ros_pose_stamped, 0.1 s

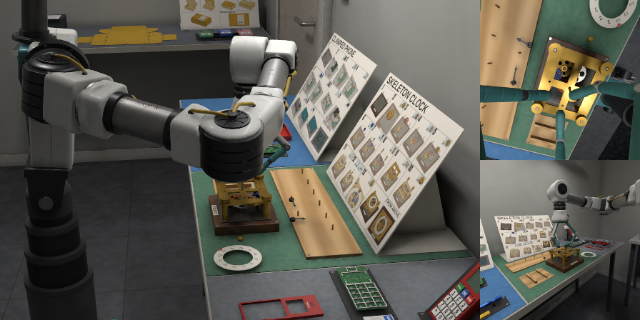R 446 -117 77, -1 0 -100, -97 26 0, 31, tips 0 -22 167, 19 11 167, -19 11 168. Camera 180 -1413 683, 17 91 -38, 98 -19 -1
pose: {position: {x: 0.4459, y: -0.1170, z: 0.0774}, orientation: {x: 0.609, y: -0.793, z: -0.002, w: 0.002}}
gripper: {position: 0.0311}
thumb: {thumb_x: 0.0000, thumb_y: -0.0217, thumb_z: 0.1673}
index: {index_x: 0.0193, index_y: 0.0111, index_z: 0.1671}
middle: {middle_x: -0.0186, middle_y: 0.0114, middle_z: 0.1675}

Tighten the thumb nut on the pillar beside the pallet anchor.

pose: {position: {x: 0.4777, y: -0.0839, z: 0.0657}, orientation: {x: 0.749, y: -0.662, z: 0.003, w: 0.001}}
gripper: {position: 0.0307}
thumb: {thumb_x: 0.0000, thumb_y: -0.0218, thumb_z: 0.1674}
middle: {middle_x: -0.0183, middle_y: 0.0120, middle_z: 0.1674}
